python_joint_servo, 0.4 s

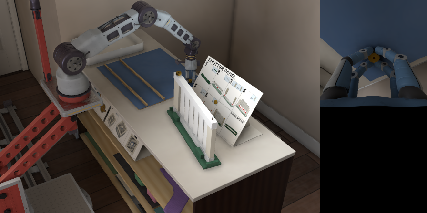R joints 0 67 68 0 46 -57, 937 4 20, 0 -1 -100, 53 85 -1, 3, tips 18 -8 146, 18 11 146, -18 8 146, -18 -6 146. Torso joints 494. Base. Camera -318 -1787 1404, 41 70 -58, 86 -51 0
arm.servo_j([-0.007, 1.161, 1.188, -0.007, 0.794, -0.997])
arm.gripper.move(0.003)
arm.move_thumb(0.018, -0.008, 0.146)
arm.move_index(0.018, 0.011, 0.146)
arm.move_middle(-0.018, 0.008, 0.146)
arm.move_ring(-0.018, -0.006, 0.146)
torso.move(0.494)
base.move(0.000, 0.000, 0.000)

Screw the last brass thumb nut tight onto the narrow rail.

arm.servo_j([-0.007, 1.153, 1.196, -0.006, 0.797, -0.999])
arm.gripper.move(0.000)
arm.move_thumb(0.018, 0.000, 0.142)
arm.move_index(0.018, -0.002, 0.140)
arm.move_middle(-0.018, -0.003, 0.140)
arm.move_ring(-0.018, 0.005, 0.141)
